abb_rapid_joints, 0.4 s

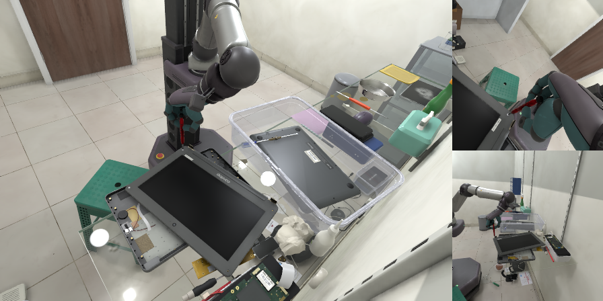R joints 31 50 -5 43 -30 110 119, 468 -391 93, -5 -1 -100, -93 -36 5, 1, tips 18 34 106, 19 55 108, 7 45 63, -10 43 56, -22 42 51. Torso joints 521. Camera 878 -664 503, -48 53 -70, 65 75 12
MoveAbsJ [30.9,49.5,-5.1,42.8,-30.0,109.9,119.1], vmax, fine, tool0;
g_MoveTo 0.7;
Set_thumb [18.1,34.4,106.4];
Set_index [18.8,54.9,107.6];
Set_middle [6.7,45.3,62.9];
Set_ring [-10.5,42.7,56.1];
Set_little [-22.1,42.2,51.3];
Set_torso [521.5];

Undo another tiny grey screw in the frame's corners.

MoveAbsJ [30.9,49.6,-5.1,43.0,-30.0,109.6,119.2], vmax, fine, tool0;
g_MoveTo 0.0;
Set_thumb [18.5,39.4,104.4];
Set_index [19.8,49.8,104.7];
Set_middle [6.7,45.4,62.9];
Set_ring [-10.6,42.6,56.0];
Set_little [-21.7,42.2,51.4];
